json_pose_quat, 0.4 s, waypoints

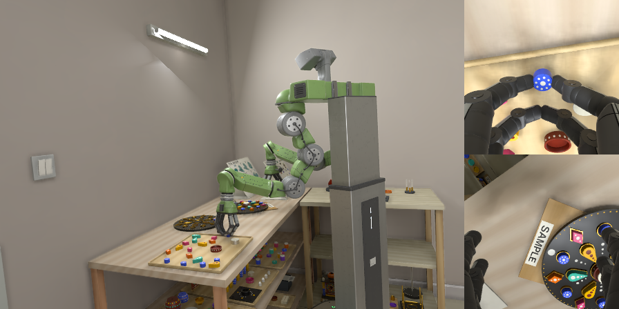R 495 -55 118, 0 0 -100, 0 100 0, 126, tips 18 -74 147, 18 74 147, -18 74 147, -18 -74 147. L 230 503 35, -6 17 -98, -94 -34 0, 15, tips 18 16 145, 18 -15 145, -18 -5 141, -18 5 141. Base. Camera -940 1307 497, 80 -60 -7, -60 -80 -7
{"right": {"position": [0.495, -0.055, 0.118], "rotation": [0.001, 0.000, -1.000, 0.000], "gripper": 0.126, "thumb": [0.018, -0.074, 0.147], "index": [0.018, 0.074, 0.147], "middle": [-0.018, 0.074, 0.147], "ring": [-0.018, -0.074, 0.147]}, "left": {"position": [0.230, 0.503, 0.035], "rotation": [0.052, -0.816, 0.571, 0.072], "gripper": 0.015, "thumb": [0.018, 0.016, 0.145], "index": [0.018, -0.015, 0.145], "middle": [-0.018, -0.005, 0.141], "ring": [-0.018, 0.005, 0.141]}, "base": [0.000, 0.000, 0.000]}

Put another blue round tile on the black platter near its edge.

{"right": {"position": [0.495, -0.056, 0.118], "rotation": [0.000, 0.000, -1.000, 0.000]}, "left": {"position": [0.282, 0.499, 0.060], "rotation": [0.051, -0.816, 0.571, 0.072], "gripper": 0.000, "thumb": [0.018, -0.002, 0.138], "index": [0.018, 0.011, 0.134], "middle": [-0.018, 0.008, 0.135], "ring": [-0.018, -0.008, 0.135]}}
